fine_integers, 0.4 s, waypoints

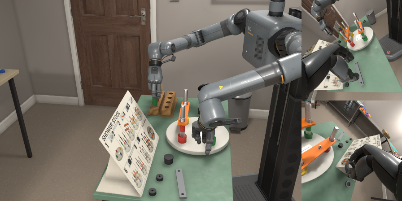R 577 -73 225, 1 -1 -100, 28 96 0, 30, tips 17 24 123, 26 69 124, 6 70 124, -14 42 56. L 480 401 232, 0 1 -100, -1 100 1, 51, tips 17 -13 124, 27 -80 125, 6 -80 124, -13 -40 67. Base. Camera 800 1314 916, -12 -88 -46, -99 15 -3
57717,-7326,22526,4451,30994,-63,2953,1653,2382,12308,2556,6928,12430,560,7040,12426,-1353,4248,5633,47989,40068,23192,120,-31373,-112,5059,1667,-1305,12352,2657,-8005,12464,560,-8024,12446,-1309,-4008,6680,0,0,0

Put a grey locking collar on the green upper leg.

51749,-1957,27784,2799,31233,-29,1404,1950,5134,11461,2456,5575,12078,560,5690,11977,-1342,4247,5628,47975,40081,23204,121,-31380,-116,5099,1678,-1295,12352,2629,-8004,12463,560,-8013,12443,-1332,-4003,6607,1,0,4
